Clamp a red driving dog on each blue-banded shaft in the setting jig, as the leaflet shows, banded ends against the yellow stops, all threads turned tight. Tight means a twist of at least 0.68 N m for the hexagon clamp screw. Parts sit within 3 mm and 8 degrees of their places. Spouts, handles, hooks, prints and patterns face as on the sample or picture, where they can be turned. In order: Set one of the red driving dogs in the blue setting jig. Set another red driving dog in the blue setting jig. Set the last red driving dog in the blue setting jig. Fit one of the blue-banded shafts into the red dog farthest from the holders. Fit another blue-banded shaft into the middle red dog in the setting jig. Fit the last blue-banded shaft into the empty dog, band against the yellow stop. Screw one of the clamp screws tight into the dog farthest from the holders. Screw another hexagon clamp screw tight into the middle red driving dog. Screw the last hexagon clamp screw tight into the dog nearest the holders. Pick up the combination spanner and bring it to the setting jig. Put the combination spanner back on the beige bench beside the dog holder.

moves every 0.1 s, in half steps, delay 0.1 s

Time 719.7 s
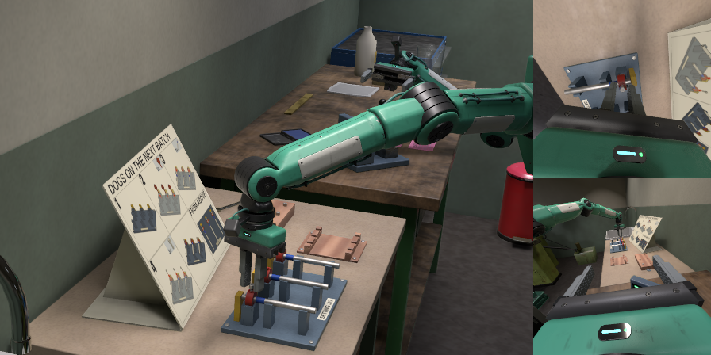C519 R594628838460507409408492539110e698670887 L507681613500600499416500554021e589600651

L505496503500392500500
L506496501500390500500
L506496501500390500500
L504496502500392500500
L505496503500392500500
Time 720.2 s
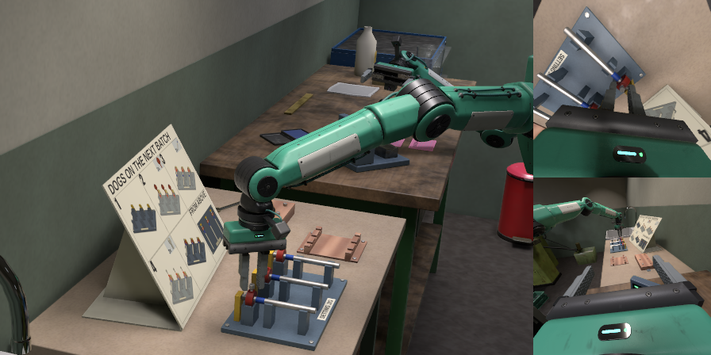C519 R594628838460507409408492539110e698670887 L507681613500600499409500458021e587599653

L507496502500392500500
L507496502500398500500
L504496502500436500500
L504496502500476500500
hold
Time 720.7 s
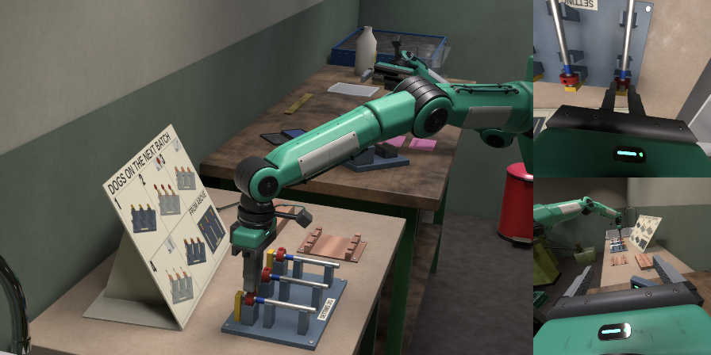C519 R594628838460507409408492539110e698670887 L507681613500600499464499407021e586598655

hold
hold
hold
L504496502500500500486
hold
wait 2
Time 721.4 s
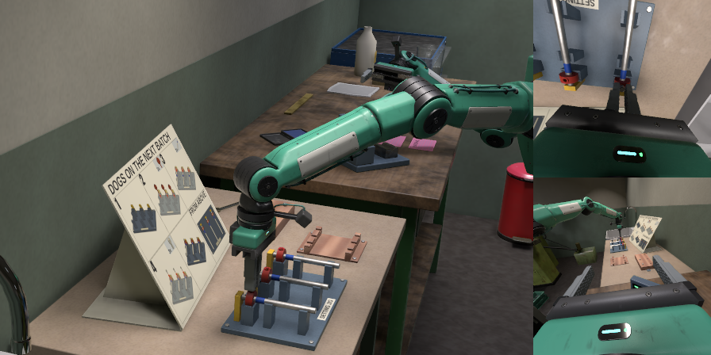C519 R594628838460507409408492539110e698670887 L507681613500600499465500406009e586599655

L507496502500524500500
L507496502500566500497
L506496501500598500500
L504496502500608500500
L504496502500610503500
